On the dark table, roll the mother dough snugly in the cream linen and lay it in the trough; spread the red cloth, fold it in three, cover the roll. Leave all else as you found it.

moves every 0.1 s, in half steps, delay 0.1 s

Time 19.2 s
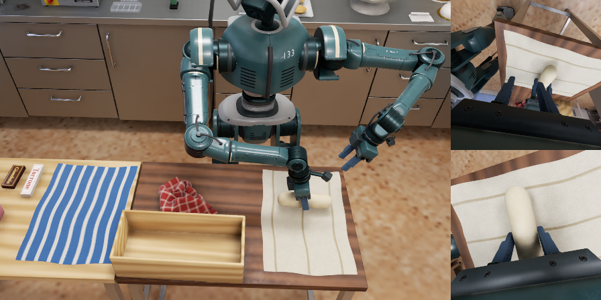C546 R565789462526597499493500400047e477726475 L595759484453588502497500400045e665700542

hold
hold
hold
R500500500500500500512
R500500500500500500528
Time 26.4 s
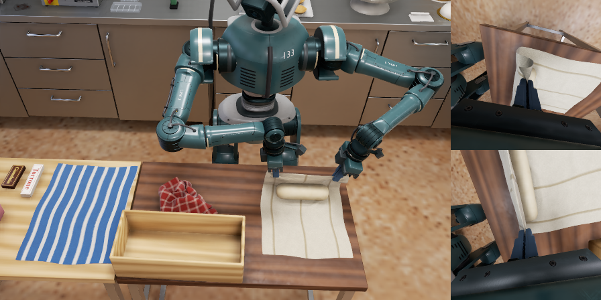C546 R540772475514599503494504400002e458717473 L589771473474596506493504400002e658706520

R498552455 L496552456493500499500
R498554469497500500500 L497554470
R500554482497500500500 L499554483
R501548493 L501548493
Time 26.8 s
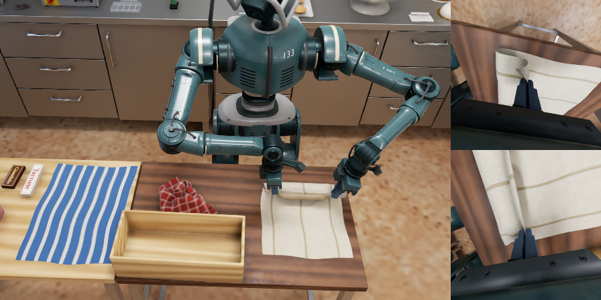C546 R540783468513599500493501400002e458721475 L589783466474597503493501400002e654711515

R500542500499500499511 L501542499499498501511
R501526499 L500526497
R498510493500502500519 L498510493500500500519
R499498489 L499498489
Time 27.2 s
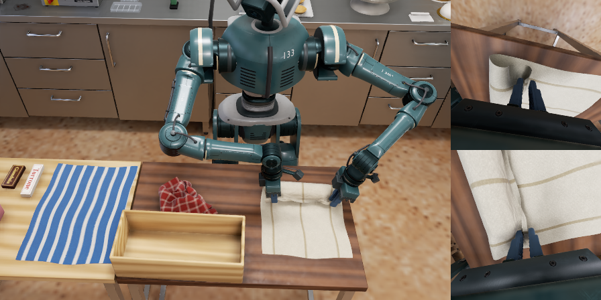C546 R540789467514599499493500400022e458724476 L589789464474596503494501400022e653714514

R499492486500500500520 L499492486500500500520
R500482476 L499480475
R499470462500500500511 L499470462499500499511
R496464445500500503500 L500466443498500496500
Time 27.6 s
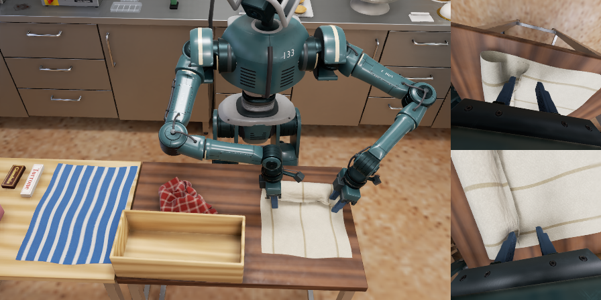C546 R540785462514599500493500400045e458722475 L589785459474597502494501400045e652713511

R494466430 L503466428500500492500
R494478417499500504500 L504476415499500489500e457488443
R494490411500500506500 L505488408499500489500e449488437
R495500410 L502500405498500493500e443500441
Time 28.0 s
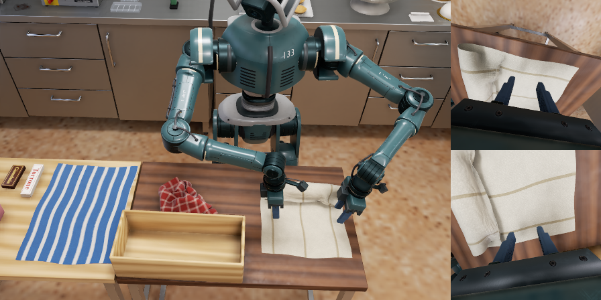C546 R538780445510599500493501400045e463717473 L590780442481598502494501400045e643711500

R495506410499500501500 L498508407
R495510404 L495514407
R494514411497500500500 L494518414
R496512445 L497512446
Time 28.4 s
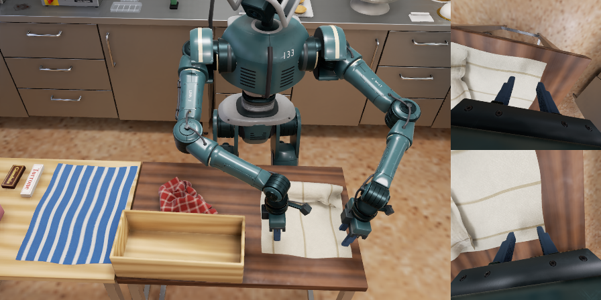C546 R537782426510600500493501400045e473717472 L589782422482598502494501400045e629713488

L499504480496500499500
hold
hold
L500502500500500500500
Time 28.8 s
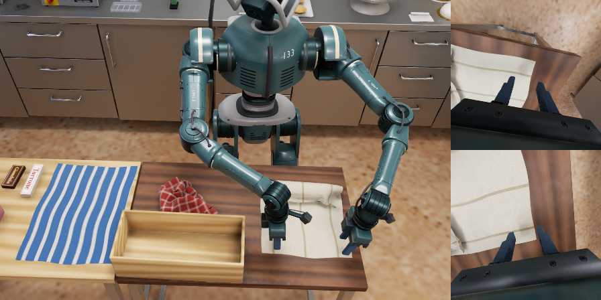C546 R537783423510600499493500400045e475717472 L589782420482598500494499400045e627713487

hold
R500512497 L500512497503500500500
R500530494503500500500 L500532494
R500544494504500498500 L500544494503500500500
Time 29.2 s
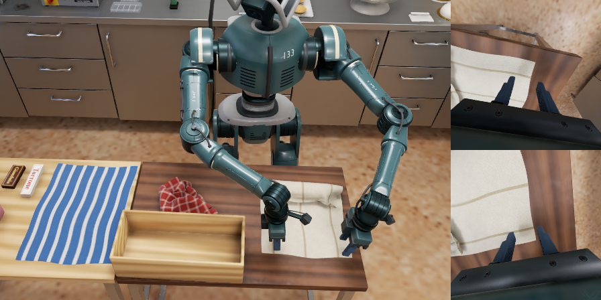C546 R537786423510600500493500400045e476718472 L589786419482598502493501400045e625715486

R501546496503500500500 L501546496503500500500
R501534499 L500532497
R500516500 L500516500
hold
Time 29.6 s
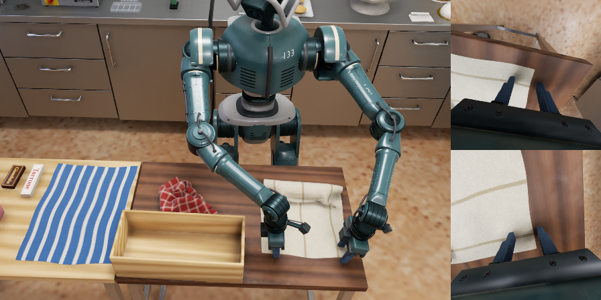C546 R537793422510600501493502400045e479721473 L589793418482598503493502400045e621718485

R500500500
L500500500
R500502500 L500502500
R500504500 L500504500
R500506500 L497506500
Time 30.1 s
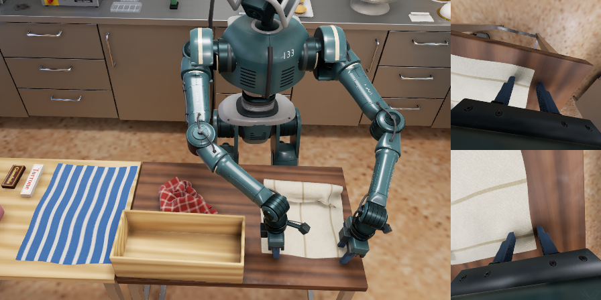C546 R537793422510600501493502400045e479721473 L589793418482598503493502400045e621719485

R503508500 L497508500
R503508500 L497510500
R503510500
R500510500500500500460 L500510500500500500460
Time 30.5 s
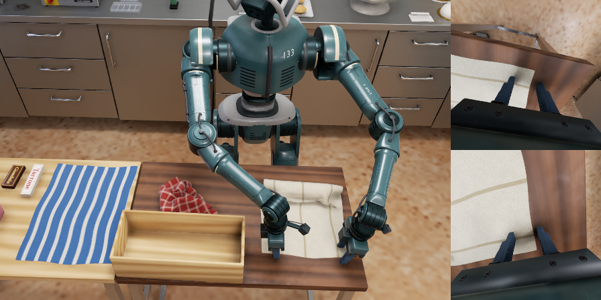C546 R537794422510600501493502400045e480722473 L589793418482598503494502400045e620719485

R500510500500500500460 L501510501500500500460
R499508499500500500460 L501510501500500500460
R497508497500500500490 L501510499
R496508496499502499490
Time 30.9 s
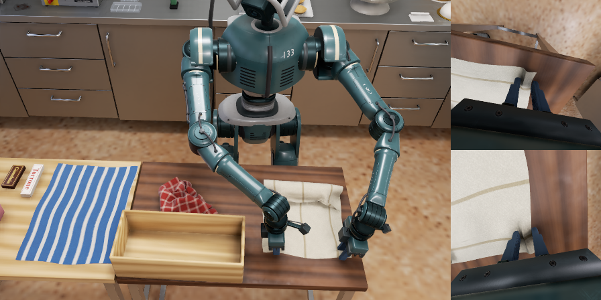C546 R537794423510600501494502400021e480722473 L589793419482598503494502400014e621719485

R497510497500502500490
R499510499500500500490
R499510499499500501493 L501510499
R499508499500500500493
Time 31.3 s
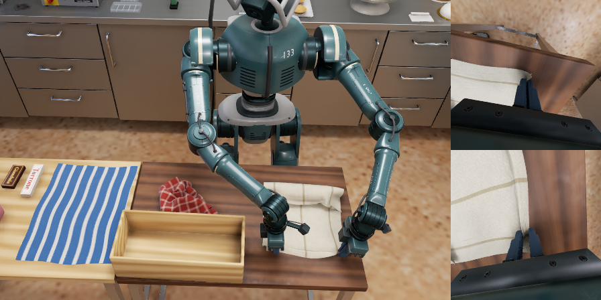C546 R537794422510599501493502400014e480722473 L589793419482598503494502400002e621719485

R499508499500500500493
hold
R497510497500500500495
hold
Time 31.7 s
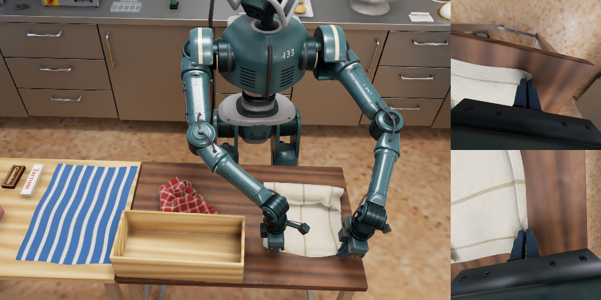C546 R537794422511599501493502400002e479722473 L589793419482598503494502400002e621719485

hold
hold
R498484514 L504484514
R500458530 L504460528
R501438547499500501500 L505440545
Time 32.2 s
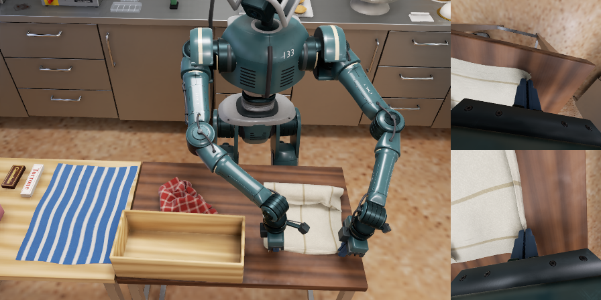C546 R537792424511599501493502400002e475720473 L589791420483598503494502400002e626717487

R502434564 L506432559499502499500
R504438571499502501500 L508436569
R504440576 L508440575500502500500
R504450582 L508450580500502500500
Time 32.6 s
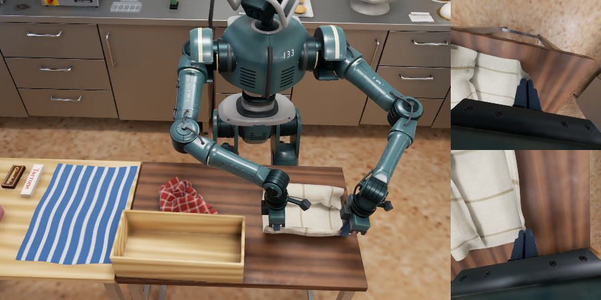C546 R538778437510599499492500400002e465715472 L590777433483599502493500400002e640710496

R504458588 L510456587
R505468590 L510466590
R505474596 L511472596
R506478595 L511476596
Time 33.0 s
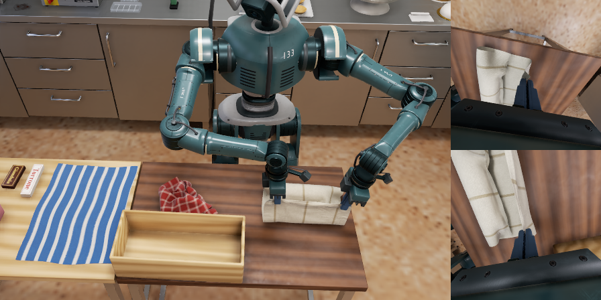C546 R539769456510599499492500400002e460712472 L591769452483599501492500400002e651706509

R505480593 L511478596
R505484596 L512484597
R505492599 L511490599e535484569
R503506595 L512502594e529484567
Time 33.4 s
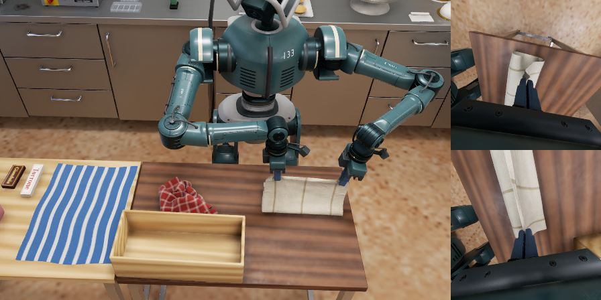C546 R541765476511599499492500400002e461712472 L593765472483598501492500400002e659703523

R505518590 L512516589
R504536573 L511536574
R503552559 L510552560
R502560540 L508560539
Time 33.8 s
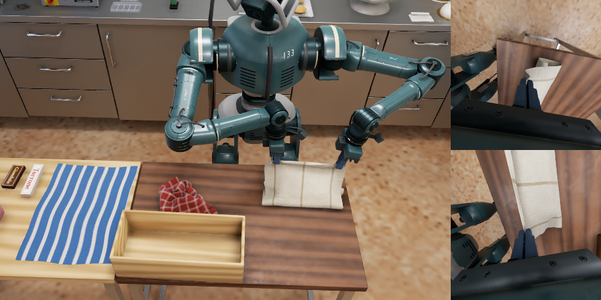C546 R543770494511599499492500400002e465718472 L594769490482598501492500400002e663703534

R500562524 L505562521
R498562509 L505562507
R497560497 L504560496
R498560487 L505558486
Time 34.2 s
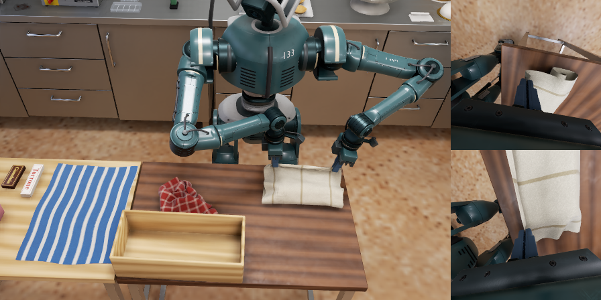C546 R543782498510599499492500400002e466725475 L594782494482598502492500400002e663707534

R498554482501500501512 L503554481499500499512
R497534489 L504534490
R500512500500500500520 L501512501500500500519
R502498507 L500498508
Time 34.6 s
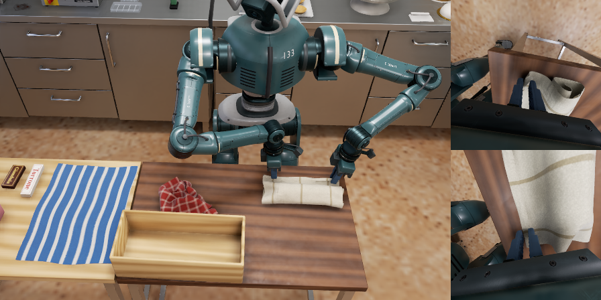C546 R542791496510600500492501400018e465728476 L595791492483598501492500400018e662709531

R502490510500500500512 L501488511500500500512
R501464511 L501464511
R503438506500500500517 L503440508
R511432473 L511434491502498513500
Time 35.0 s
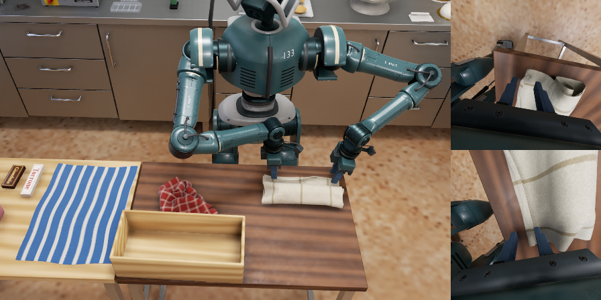C546 R542786498510600500492501400039e466725475 L595786494482598501492500400035e663707535

R519438437499500501524 L518438471503496527500
R533454425499500504500 L518440459503494535500
R543470434500500506520 L512436460502494534500
R555486445500500508500 L493426466500496527500
